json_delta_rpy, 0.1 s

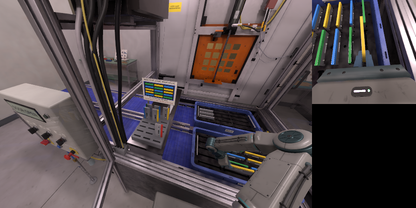R 466 -213 868, -4 -69 -72, -100 5 0, 9. Base. Head 16 35. Camera 8 174 1614, 78 23 -58, 28 -96 0

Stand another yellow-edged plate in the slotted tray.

{"arm": {"position": {"x": -3.9, "y": 0.0, "z": -2.6}, "rotation": {"roll": -0.3, "pitch": -0.1, "yaw": -0.5}, "grip": 0.00}}
